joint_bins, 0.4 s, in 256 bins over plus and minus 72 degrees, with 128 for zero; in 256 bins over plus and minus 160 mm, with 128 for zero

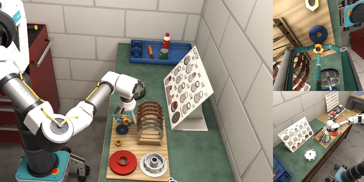R joints 56 36 -79 107 65 -76 -62, 522 -44 35, 2 24 -97, -65 74 17, 28, tips 0 -21 198, 18 9 199, -18 10 199. Torso joints 498. Base. Camera 531 -932 977, 2 77 -64, 100 2 7

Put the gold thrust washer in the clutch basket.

133 119 127 133 128 119 137 20 128 128 128 127 127 128 128 128 128 128 128 128 128
